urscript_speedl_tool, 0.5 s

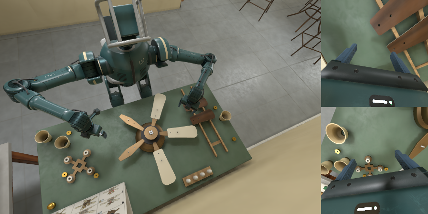R -271 828 214, 0 100 0, 98 0 -21, 110. L 280 917 431, 0 100 0, 88 0 -47, 95. Base. Camera 1024, 10 90 43, 99 -11 0

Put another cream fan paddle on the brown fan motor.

speedl(in_tool([0.000, 0.000, 0.000, 0.00, 0.00, 0.00]), a=5) # right
rq_move(0) # right
speedl(in_tool([0.048, 0.133, 0.033, 0.01, 0.01, -2.06]), a=5) # left
rq_move(34) # left
set_base([0.000, 0.000, 0.000])
